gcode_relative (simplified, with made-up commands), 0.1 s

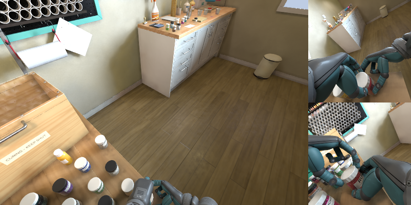R 335 -27 30, -1 93 -37, 100 1 -1, 40, tips 16 18 124, 23 74 125, 7 74 125, -10 42 56. L 337 -22 75, 1 1 -100, -88 47 -1, 43, tips 16 -16 124, 24 -74 125, 6 -74 126, -10 -44 55. Base. Camera 238 -22 678, 67 -19 -71, -28 -96 0

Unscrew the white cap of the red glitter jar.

T1 G91 G1 X0.0 Y0.0 Z0.0 A0.0 B0.0 C0.0 S25.6
T1 M100 (thumb) -1.4 -0.5 0.5
T2 G91 G1 X-0.1 Y0.1 Z2.5 A0.0 B0.0 C-1.0 S50.3
T2 M100 (thumb) -0.2 4.9 0.1
T2 M100 (index) 0.1 -4.8 0.1
T2 M100 (middle) 0.0 -4.8 0.2
